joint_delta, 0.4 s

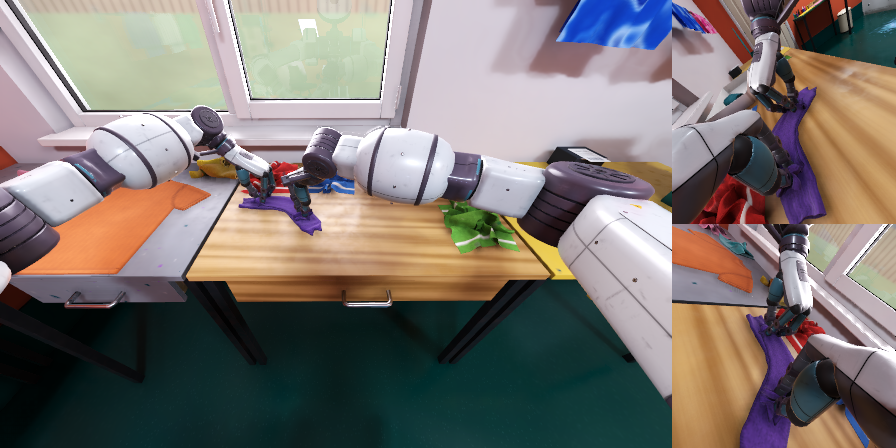R joints 118 24 -86 94 58 -61 42, 822 108 785, 0 1 -100, 84 55 0, 0, tips 21 40 153, 30 59 154, 6 58 154. L joints 116 40 -77 63 115 -78 -72, 889 253 786, 1 0 -100, -1 100 0, 0, tips 21 -46 154, 31 -63 155, 6 -62 154. Torso joints 266. Base. Head 0 42. Camera 265 0 1221, 74 0 -67, 0 -100 0

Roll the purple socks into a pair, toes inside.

R499504500506498498503552t500477500i500538501m500535501 L499501501497500498496553t500529499i499471500m500464501 B500500500
